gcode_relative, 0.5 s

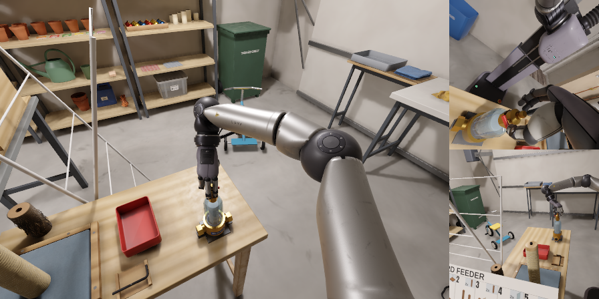R 476 -89 215, 0 2 -100, -96 28 0, 34, tips 13 16 104, 20 63 105, 5 63 105, -8 34 56. Base. Camera 133 -25 652, 73 -21 -66, -28 -96 0

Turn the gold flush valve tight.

G91 G1 X0.6 Y0.6 Z-16.3 A0.0 B-0.5 C48.7 S34.6
